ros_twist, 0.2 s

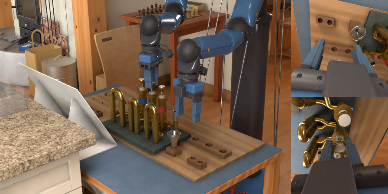R 548 57 205, 0 0 -100, -95 -31 0, 30. L 611 308 174, 0 0 -100, 0 -100 0, 64. Base. Camera 1668 1336 829, -60 -71 -37, -75 66 -3

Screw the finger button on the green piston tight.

right_twist: {linear: {x: 0.000, y: 0.000, z: 0.003}, angular: {x: 0.00, y: 0.00, z: 2.12}}
right_gripper: {position: 0.030}
left_twist: {linear: {x: 0.000, y: 0.000, z: 0.000}, angular: {x: 0.00, y: 0.00, z: 0.00}}
left_gripper: {position: 0.064}
cmd_vel: {linear: {x: 0.000, y: 0.000}, angular: {z: 0.00}}
